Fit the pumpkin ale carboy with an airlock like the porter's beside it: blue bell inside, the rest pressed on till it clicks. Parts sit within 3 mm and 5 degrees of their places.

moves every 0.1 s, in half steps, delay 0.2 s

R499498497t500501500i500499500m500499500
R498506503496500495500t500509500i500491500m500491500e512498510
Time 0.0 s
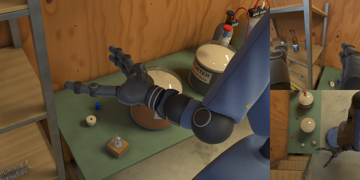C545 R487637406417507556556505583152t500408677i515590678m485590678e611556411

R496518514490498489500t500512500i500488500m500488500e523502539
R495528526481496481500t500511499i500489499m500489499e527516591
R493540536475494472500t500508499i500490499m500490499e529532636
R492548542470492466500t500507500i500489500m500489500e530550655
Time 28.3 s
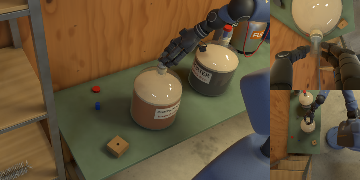C545 R552697498440580508483498401026t500476676i515525677m485524677e711627495

R496514500
R494516498
R494518498
R491520499t500531485i500475491m500475490
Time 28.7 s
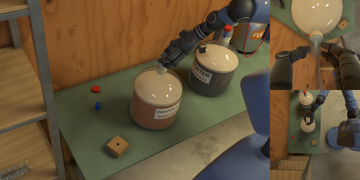C545 R552698498440579509483498401025t500477675i515525677m485524677e711628496

hold
R491520499
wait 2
R494514498e500502500
R497506498
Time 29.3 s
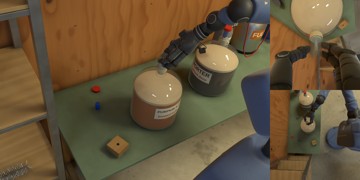C545 R552698498440579509483498401025t500477675i515526676m485525677e711628496

R497502498
R498498499
R499494497
hold
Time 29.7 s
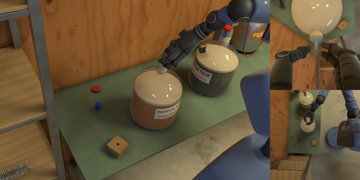C545 R552698498440580508484498401025t500477675i515526677m485525677e711627496

R497494498
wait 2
R498496499500500500500t500516494i500486496m500487496
Rt500501500i500499500m500499500
Rt500499500i500501500m500501500
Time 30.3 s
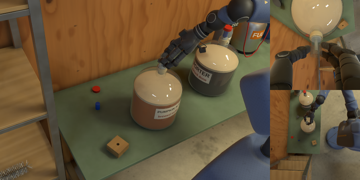C545 R552698498440580508484498401026t500477675i515526677m485525677e711627496

Rt500497500i500502500m500502500
Rt500497500i500503500m500503500
R497498498t500490500i500508500m500507500
Rt500487501i500513500m500511500
Ri500510500m500509500
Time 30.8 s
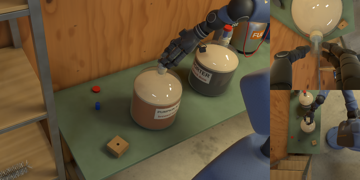C545 R552697498440580508484498401034t500473675i515530677m485529678e711627496

Ri500504500m500505500
Rt500500501m500499500
R505488496t500504500i500496500m500495500
R510472495
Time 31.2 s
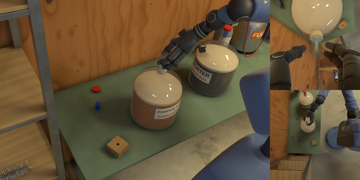C545 R552697498440580508484498401055t500462676i515540677m485538678e711627496

R514454493501500498500t500503500i500496501m500496500
R515442491503502495500i500496500e514474478
R505440484506502494500i500501500m500500501e496458476
R484442473507502493500t500506498i500496499m500496499e473444480
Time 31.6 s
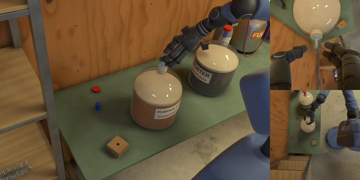C545 R555690497441580509483498401047t500466677i515536678m485533678e713624492

R459450464511504490500t500501500i500498500m500499500
R437460457513506492500t500499500
R423478457512506493500
R415496462511504498500e403450499
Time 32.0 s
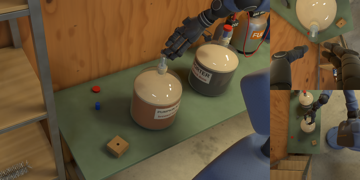C545 R550679492446582516481506402041t500468676i515533677m485531678e700609489

R414516471509504504500m500501500e407468507
R416532479509504508500e414490518
R415550488506502509500e417510529
R415566495502500508500e418528538
